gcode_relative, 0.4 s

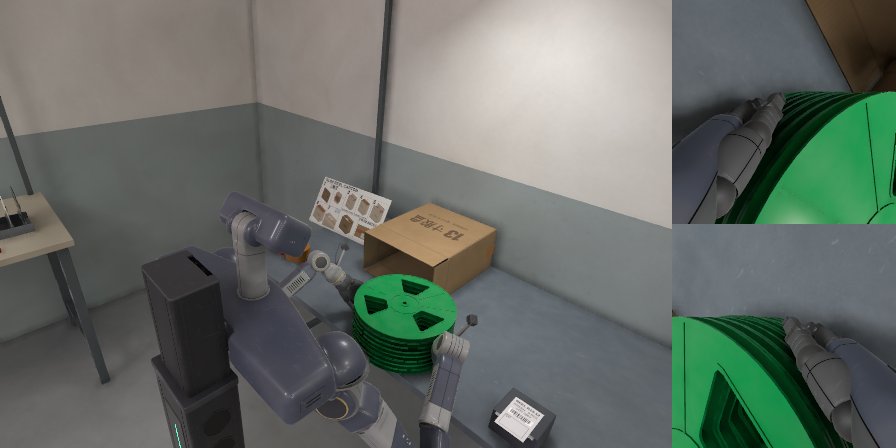R 560 -115 99, 28 93 -25, 47 -36 -81, 30, tips 55 104 74, 26 143 97, 4 153 102, -18 145 97, -39 123 85. L 560 115 99, 26 -93 -24, -47 -34 81, 30, tips 55 -104 74, 27 -144 97, 4 -154 101, -18 -145 95, -40 -122 87. Base. Camera -326 -637 996, 60 65 -46, 74 -67 2

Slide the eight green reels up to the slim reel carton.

T1 G91 G1 X0.0 Y0.0 Z0.0 A-0.1 B0.3 C0.3 S14.8
T1 M100 (ring) -0.6 -0.4 1.2
T2 G91 G1 X0.0 Y0.0 Z0.0 A0.0 B0.0 C0.0 S15.0
T2 M100 (ring) -0.2 -0.4 1.1
T2 M100 (little) -0.3 -1.5 -2.7
M100 (base) 0.5 15.8 0.0
